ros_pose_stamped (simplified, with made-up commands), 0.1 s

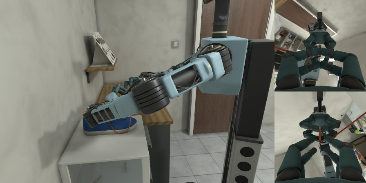R 437 163 240, 1 100 1, -58 1 -81, 19, tips 19 -18 131, 19 18 131, -19 18 131, -19 -18 131. L 453 169 230, -28 -94 19, 58 -1 81, 0, tips 19 5 109, 19 -6 109, -19 -5 108, -19 5 109. Base. Camera 112 880 500, 36 -88 -33, -93 -36 -5
right_pose: {position: {x: 0.4374, y: 0.1634, z: 0.2399}, orientation: {x: -0.670, y: 0.218, z: 0.214, w: 0.676}}
right_gripper: {position: 0.0190}
right_thumb: {thumb_x: 0.0186, thumb_y: -0.0176, thumb_z: 0.1312}
right_index: {index_x: 0.0186, index_y: 0.0176, index_z: 0.1312}
right_middle: {middle_x: -0.0186, middle_y: 0.0176, middle_z: 0.1312}
right_ring: {ring_x: -0.0186, ring_y: -0.0175, ring_z: 0.1312}
left_pose: {position: {x: 0.4526, y: 0.1693, z: 0.2301}, orientation: {x: 0.628, y: 0.094, z: -0.330, w: 0.699}}
left_gripper: {position: 0.0000}
left_thumb: {thumb_x: 0.0186, thumb_y: 0.0054, thumb_z: 0.1088}
left_index: {index_x: 0.0186, index_y: -0.0064, index_z: 0.1091}
left_middle: {middle_x: -0.0186, middle_y: -0.0051, middle_z: 0.1083}
left_ring: {ring_x: -0.0186, ring_y: 0.0053, ring_z: 0.1087}
base: {forward: 0.0000, left: 0.0000, turn_left: 0.000}

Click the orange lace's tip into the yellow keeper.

right_pose: {position: {x: 0.4376, y: 0.1645, z: 0.2399}, orientation: {x: -0.670, y: 0.218, z: 0.214, w: 0.676}}
right_thumb: {thumb_x: 0.0186, thumb_y: -0.0172, thumb_z: 0.1312}
right_index: {index_x: 0.0186, index_y: 0.0170, index_z: 0.1315}
right_middle: {middle_x: -0.0186, middle_y: 0.0170, middle_z: 0.1315}
right_ring: {ring_x: -0.0186, ring_y: -0.0170, ring_z: 0.1315}
left_pose: {position: {x: 0.4525, y: 0.1693, z: 0.2302}, orientation: {x: 0.628, y: 0.095, z: -0.330, w: 0.698}}
left_thumb: {thumb_x: 0.0186, thumb_y: -0.0006, thumb_z: 0.1043}
left_index: {index_x: 0.0186, index_y: 0.0044, index_z: 0.1008}
left_middle: {middle_x: -0.0186, middle_y: 0.0049, middle_z: 0.1006}
left_ring: {ring_x: -0.0186, ring_y: -0.0050, ring_z: 0.1009}
base: {forward: -0.0002, left: -0.0001, turn_left: 0.000}
